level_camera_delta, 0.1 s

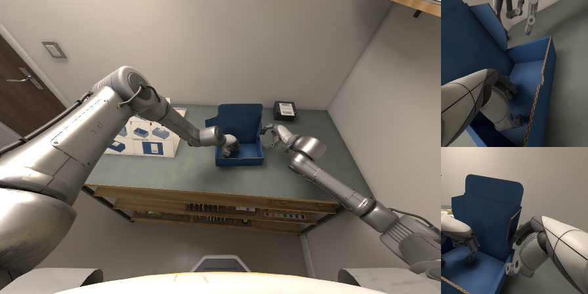R 212 587 534, -48 82 31, -8 -39 92, 50, tips 13 17 134, 25 82 135, 7 85 136, -11 43 71. L 49 683 518, 0 100 0, -69 0 -72, 47, tips 14 -20 133, 26 -86 135, 6 -81 135, -11 -44 70. Base. Head 0 50. Camera 701, 0 77 64, 100 0 0

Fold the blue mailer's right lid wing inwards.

R473503512514503501501t500500500i502501500m500501500r500500500 L498512497499501501503t500502501i500500500m500497501r500500500 B500500500
